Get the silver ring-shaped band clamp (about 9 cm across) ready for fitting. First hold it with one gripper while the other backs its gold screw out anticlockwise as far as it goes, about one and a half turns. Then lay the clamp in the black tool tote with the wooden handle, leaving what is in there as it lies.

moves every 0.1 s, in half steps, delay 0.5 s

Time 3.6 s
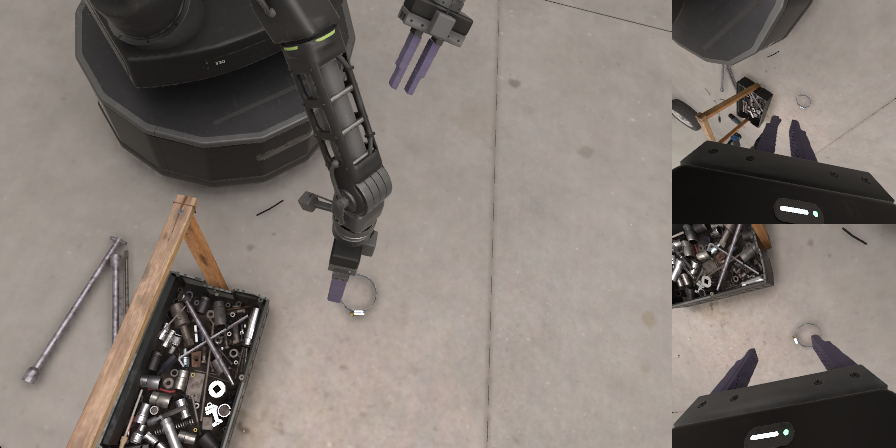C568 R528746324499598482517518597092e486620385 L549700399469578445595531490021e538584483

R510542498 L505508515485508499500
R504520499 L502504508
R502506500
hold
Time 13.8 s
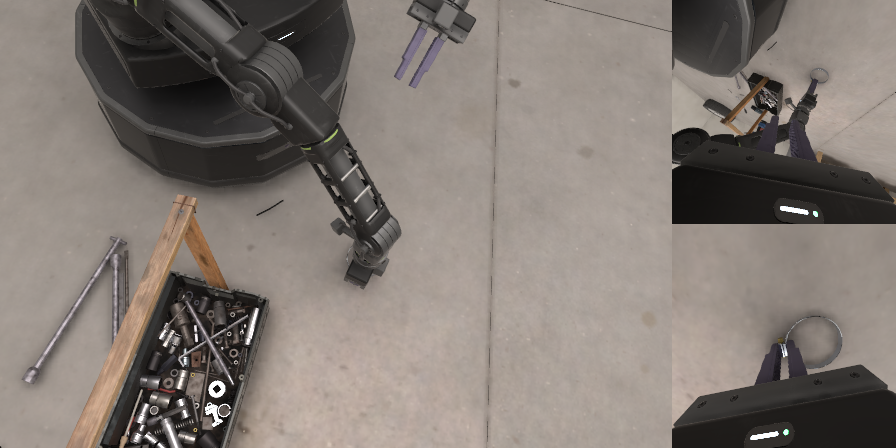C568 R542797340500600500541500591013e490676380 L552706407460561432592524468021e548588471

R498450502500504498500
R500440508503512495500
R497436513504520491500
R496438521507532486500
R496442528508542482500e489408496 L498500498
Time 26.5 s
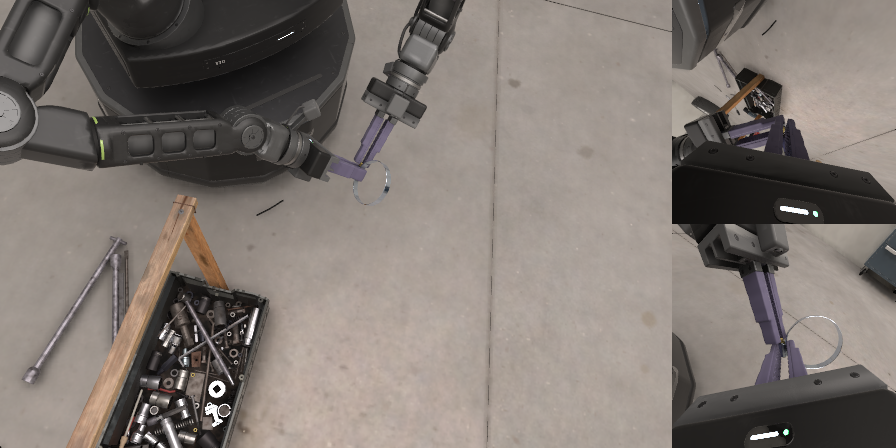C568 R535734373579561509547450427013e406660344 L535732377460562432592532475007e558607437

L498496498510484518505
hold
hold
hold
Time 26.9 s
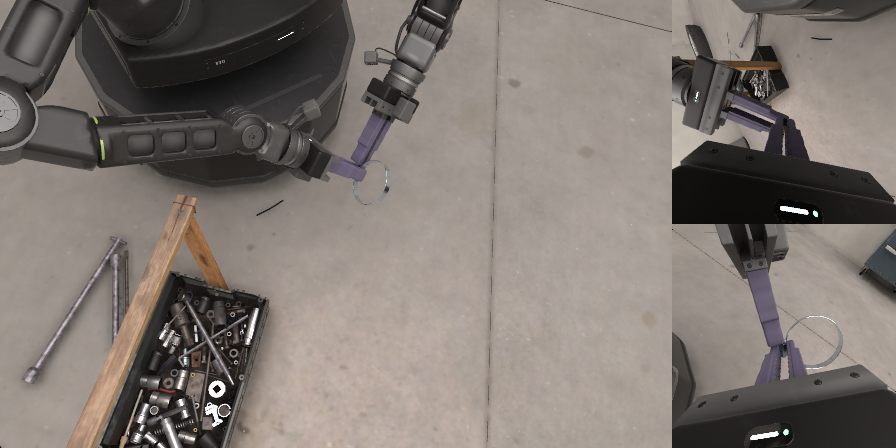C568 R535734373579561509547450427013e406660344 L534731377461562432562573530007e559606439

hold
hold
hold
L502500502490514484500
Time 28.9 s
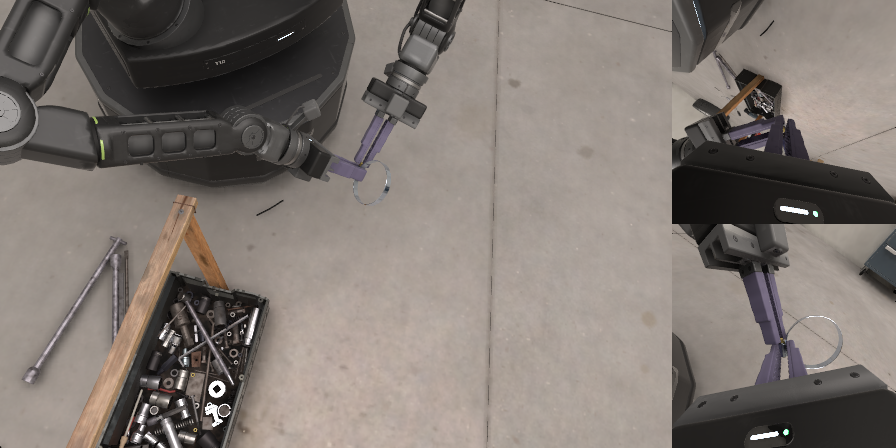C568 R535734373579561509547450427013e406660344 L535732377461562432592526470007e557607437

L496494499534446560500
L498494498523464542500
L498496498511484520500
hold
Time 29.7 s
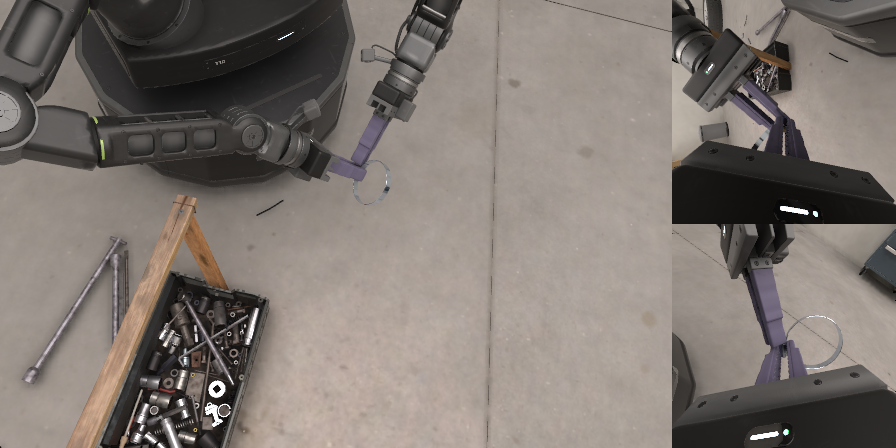C568 R535733373579561509547450427013e406660344 L533731377460562432541578547007e559606440

hold
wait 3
L502502502490514484500
L502504502474540455500
L502504502461560433500
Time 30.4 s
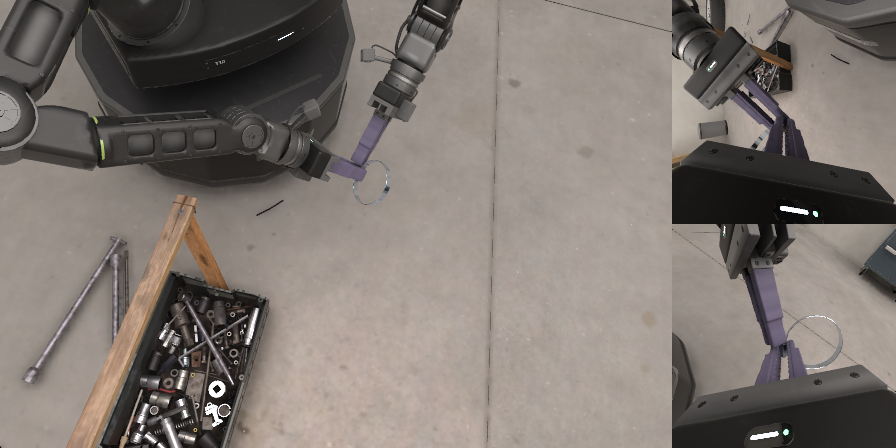C568 R535733373579561509547450427013e406660344 L533731377460562432540578547008e559606440

L505502503457566425500
L506502501458562431500
L506502501465554440500
L502502500477536458488
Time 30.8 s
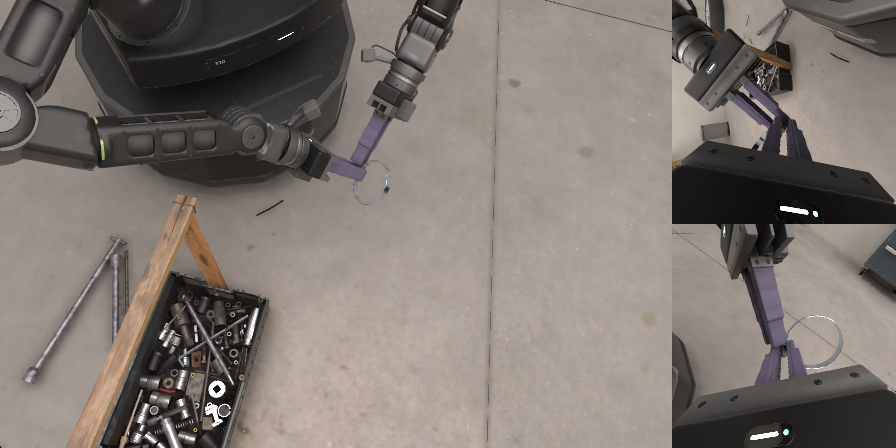C568 R535734373579561509547450427013e406660344 L533731377460561432546578543012e559606440

L500500500490516482500
hold
hold
hold
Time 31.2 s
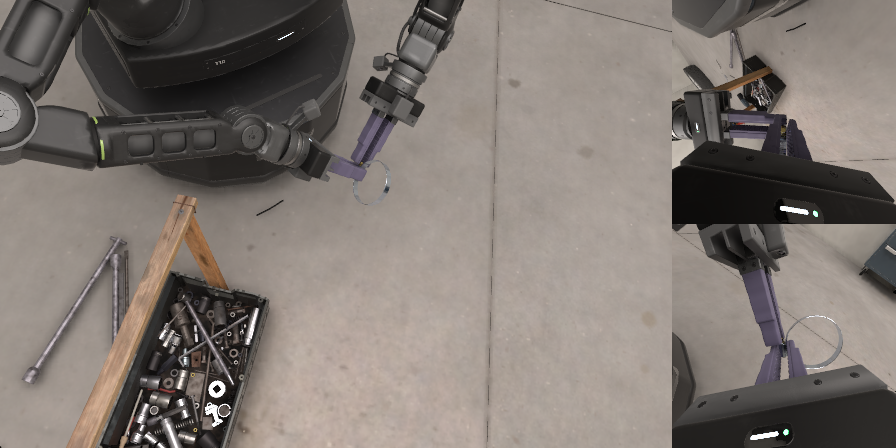C568 R535734373579561509547450427013e406660344 L535732377460561432588546490012e558607438

L500498500
L498498500510486516500
L496496501526460545500
L494494501537440566500
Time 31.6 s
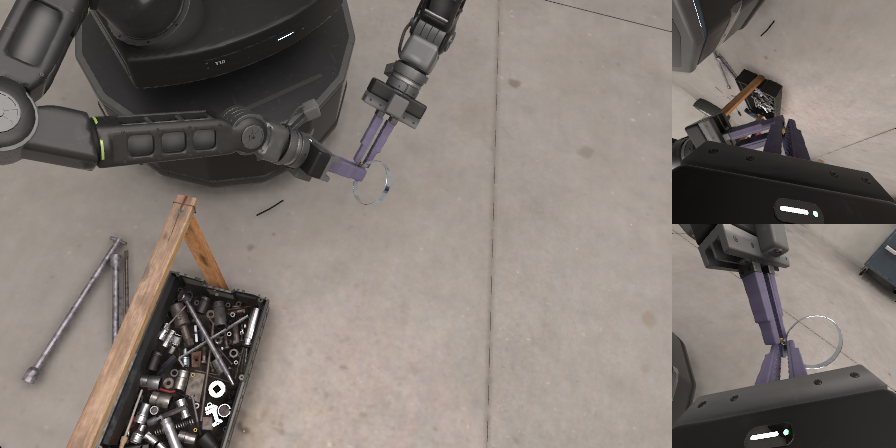C568 R535734373579561509547450427013e406660344 L535732377460562432592527470008e558607437

L494494499542434573500
L494494499540438569500
L496494499534446560500e498498502
L498494498523464542510
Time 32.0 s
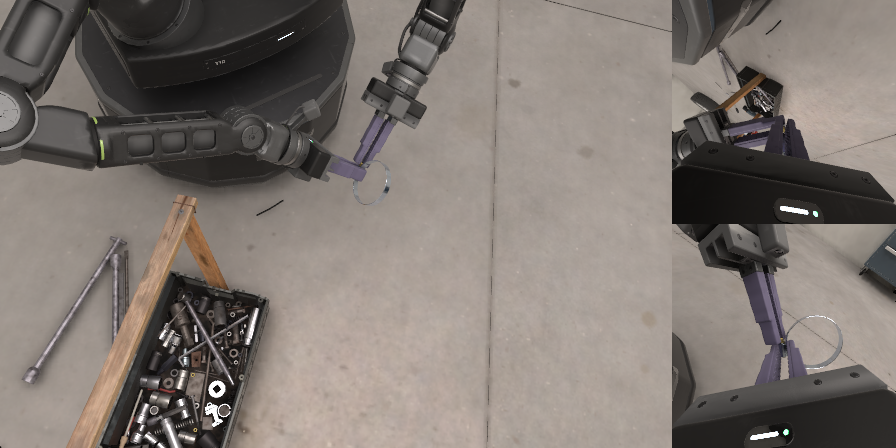C568 R535734373579561509547450427013e406660344 L535732377460562432591537480007e558607437

L500496500510484518505
hold
hold
L500500500490516484500
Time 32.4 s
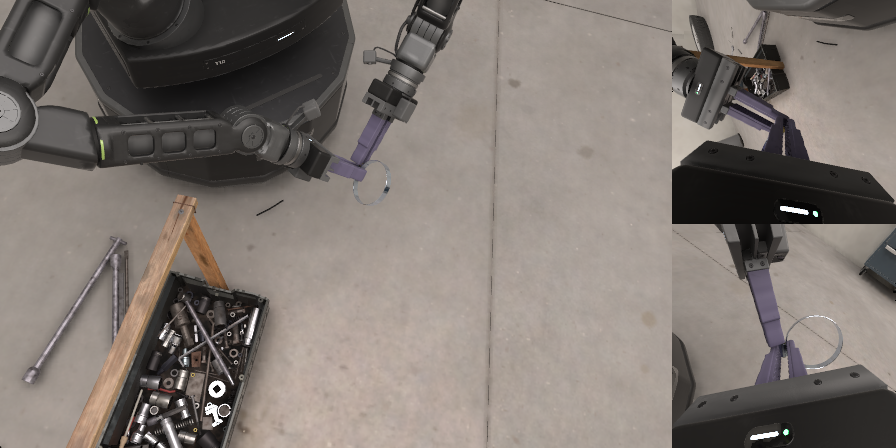C568 R535734373579561509547450427013e406660344 L534731377461562432562573530007e559606440

L502504502472542455500
L502504502461560435500
L504504501458566427500
L506502501458562431500
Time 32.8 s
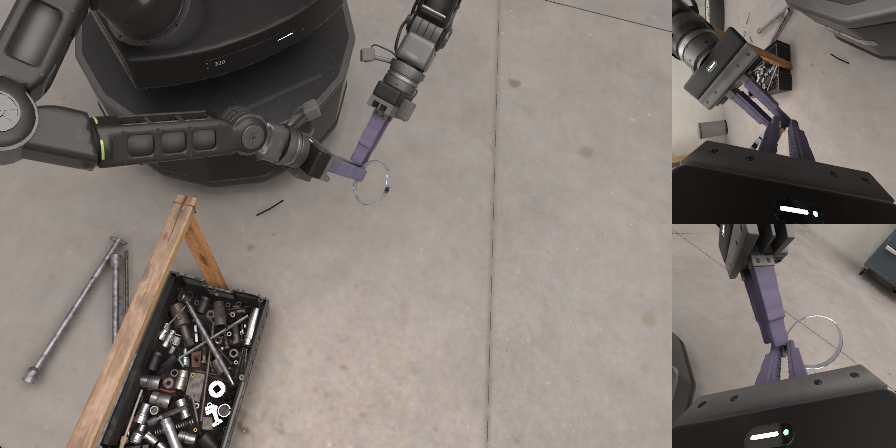C568 R535734373579561509547450427013e406660344 L533731377461562432541578548017e558606440

L506502501465552440500
L504502501475536458488
L502500500489516480500
L500498500499504494500
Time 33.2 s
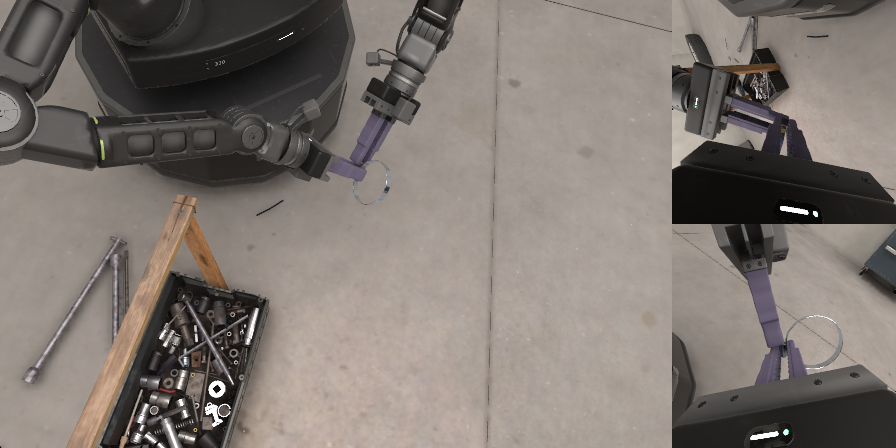C568 R535734373579561509547450427013e406660344 L534732377460562432572567519012e558606439

hold
hold
hold
L498498500508484517500
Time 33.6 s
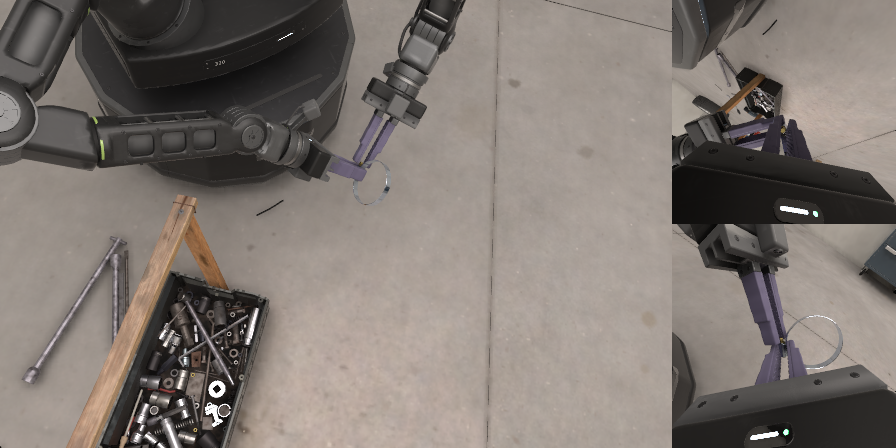C568 R535734373579561509547450427013e406660344 L535732377460561432592527471012e558607437

L494496501526458545500
L494494501539442567500
L494494499541436575500
L494494499540438569500
L496494499534446560500
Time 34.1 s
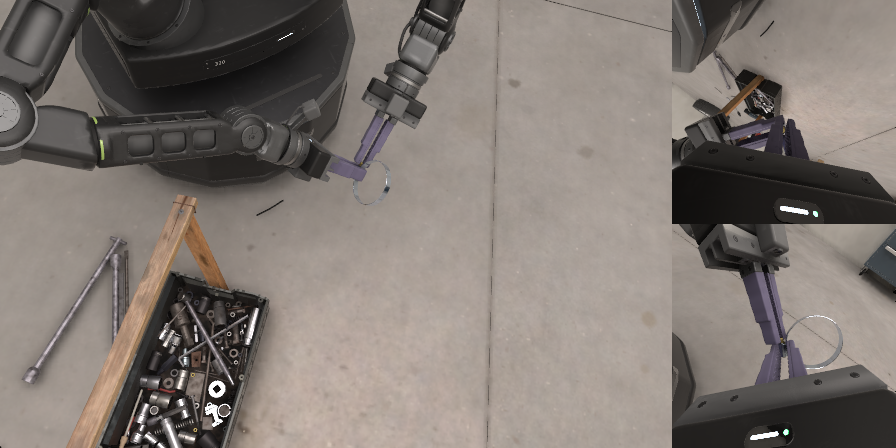C568 R535733373579561509547450427013e406660344 L535732377461562432592526470007e558607437

L498494498523464542510
L500496500510484518505
L500498500
hold
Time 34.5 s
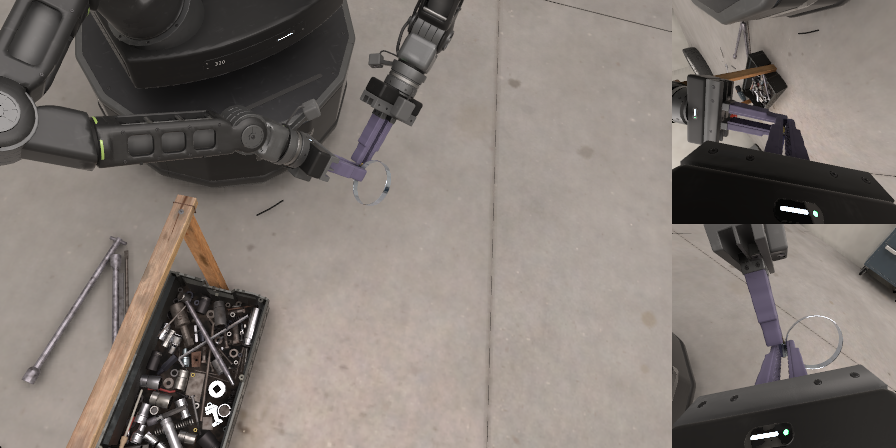C568 R534733373579561509547450427013e406660344 L534732377460562432579561510007e559607439

hold
hold
L500500500490514484500
L502502502474540455500
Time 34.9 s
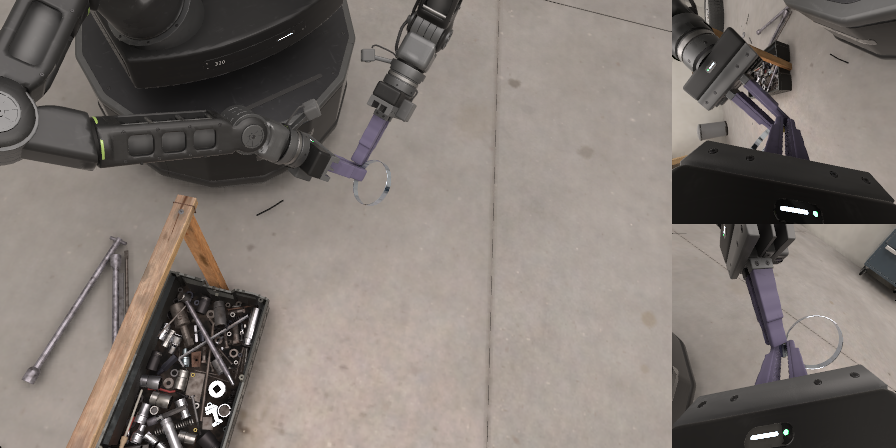C568 R535733373579561509547450427013e406660344 L533731377461562432541578547007e559606440

L505504503461560435500
L505506503458566427500e494504483
L504504501458562431500
L506502499465554440500
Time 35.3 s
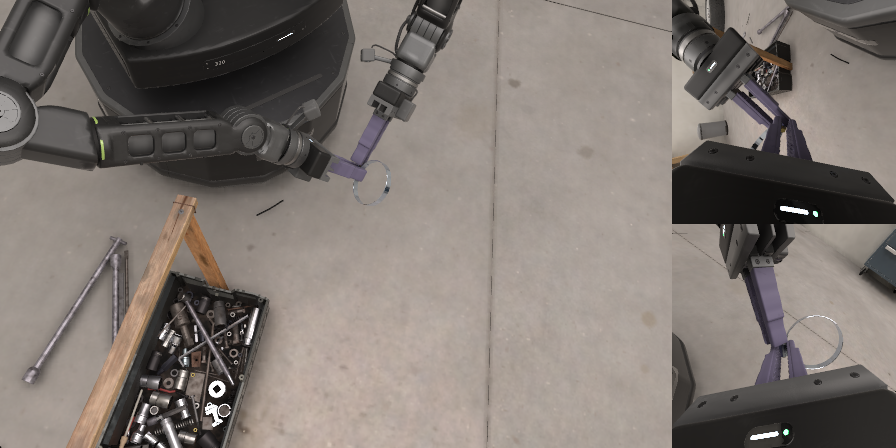C568 R535734373579561509547450427013e406660344 L533731377460562432541578547012e559606440

L504500499475538458488
L502498500489516480500
hold
L500498500500500500500
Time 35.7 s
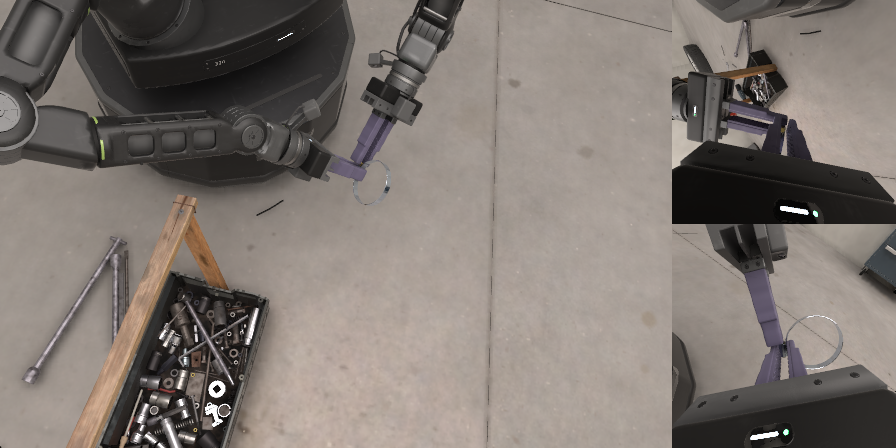C568 R535734373579561509547450427013e406660344 L534732378460562432577562511012e558607438

hold
hold
L498498500510484516500
L494496501526458545500
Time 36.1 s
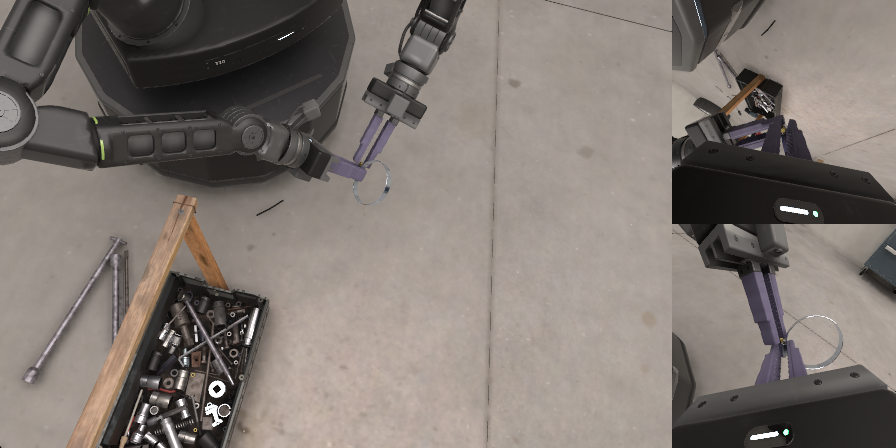C568 R535734373579561509547450427013e406660344 L535732377460562432592526470012e558607437

L494496501537440566500
L492494500542436573500
L494494499540440569500
L496494499534446560500
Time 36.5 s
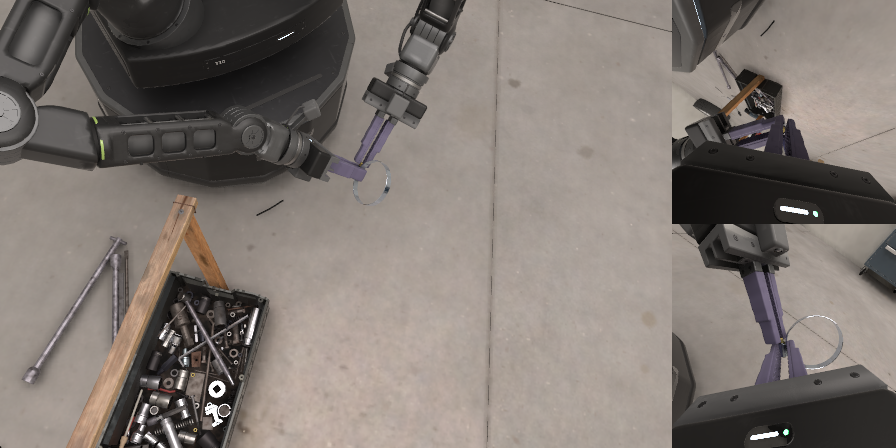C568 R535734373579561509547450427013e406660344 L535732377460562432592526470007e558607437

L498496498523462542510
L498496498511484520505
hold
L500498500
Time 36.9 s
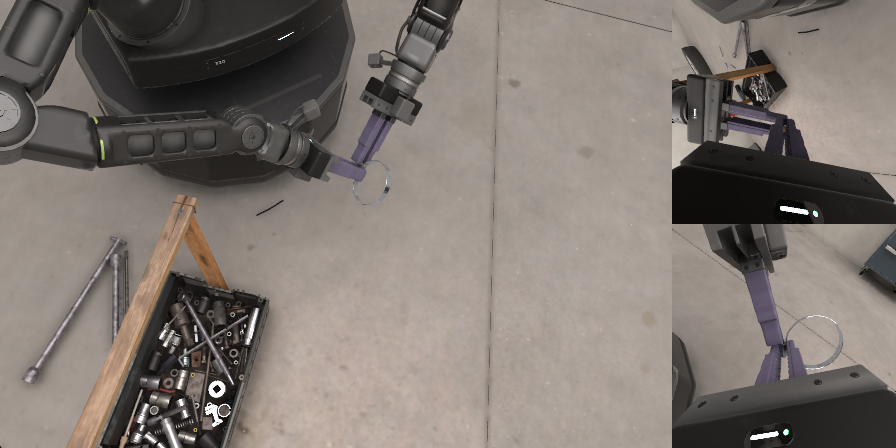C568 R534734373579561509547450427013e406660344 L534732377461562432573566518007e558606439

L502500502488514484500
L502504502472540455500
L505506503461560433500
L507504503457566425500
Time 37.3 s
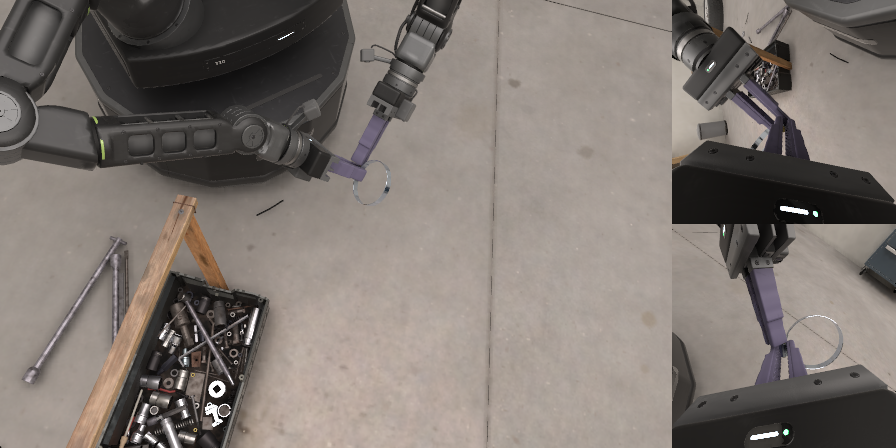C568 R535733373579561509547450427013e406660344 L533731377461562432541578548012e559606440

L506502501458562431500
L504502499465554440500e491502486
L502500500477538458488
L502498500489516480500
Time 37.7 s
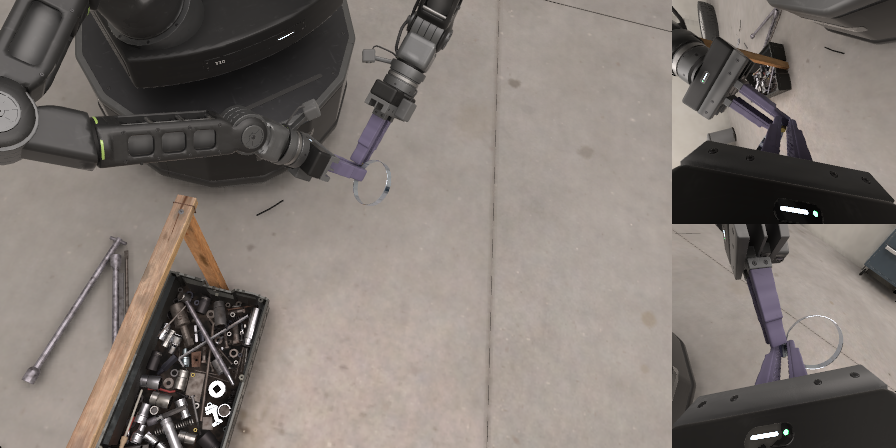C568 R535734373579561509547450427013e406660344 L533731377460561432558574533012e559606439

hold
hold
hold
hold
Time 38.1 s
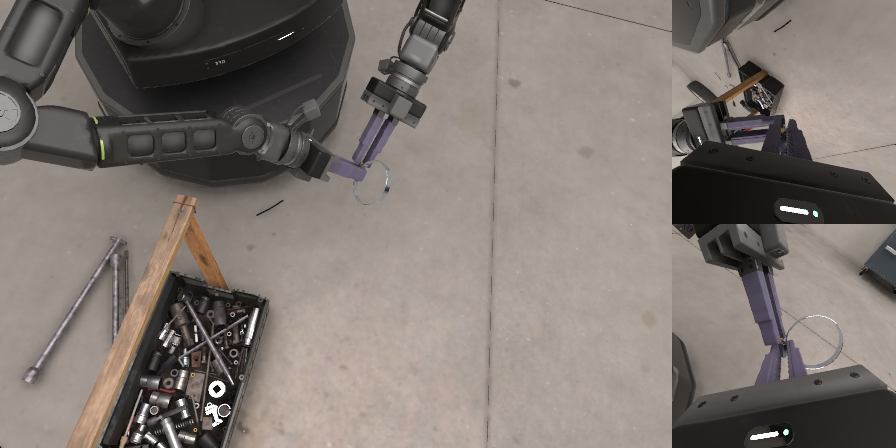C568 R535734373579561509547450427013e406660344 L535732378460561432590541484012e558607437

L498498500510486516500
L494498501526460545500
L492496502537440568500
L494494499543434575500
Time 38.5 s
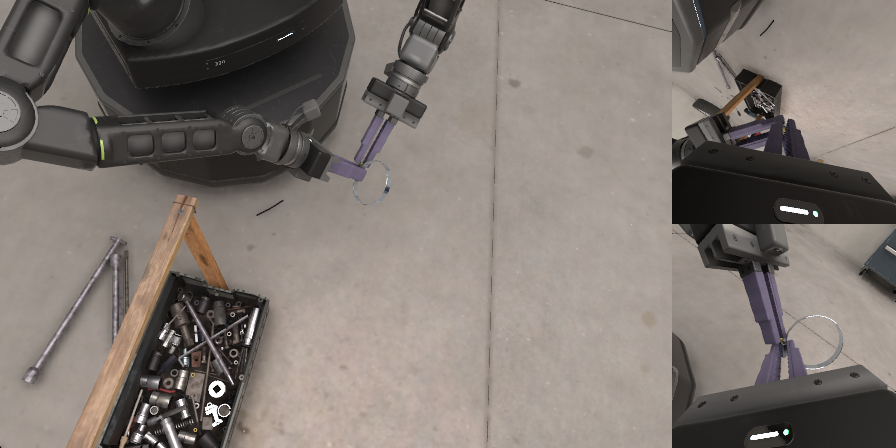C568 R535734373579561509547450427013e406660344 L535732377461562432592526470007e557607437

L494494499540438569500
L496494499534446560500
L497494497527456551500
L497494497524462546500
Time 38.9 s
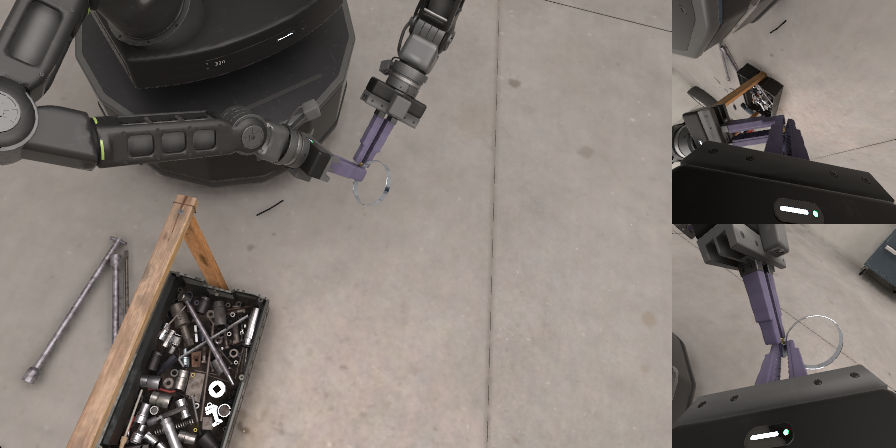C568 R534734373579561509547450427013e406660344 L535732377461562432589543487007e558607437

L498496498517470533500
L498498498510486516500
hold
L500498500
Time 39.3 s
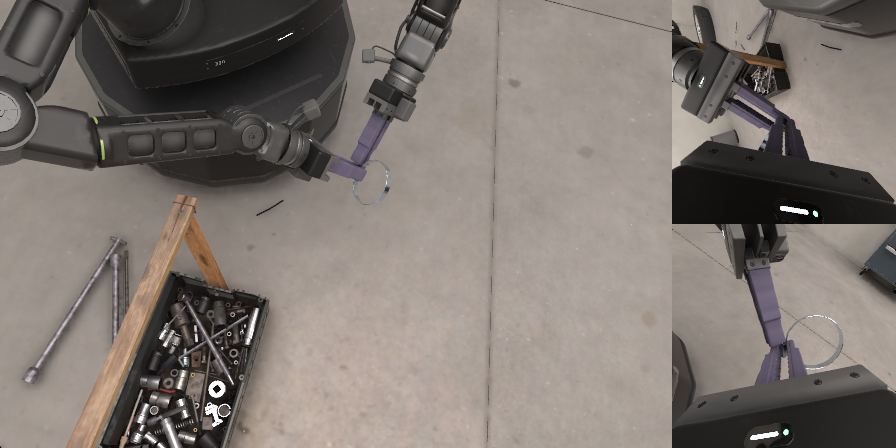C568 R535734373579561509547450427013e406660344 L533731377461562432550576541007e559606440

L500498500
L500498500498498500510
L500498500498498500509
hold
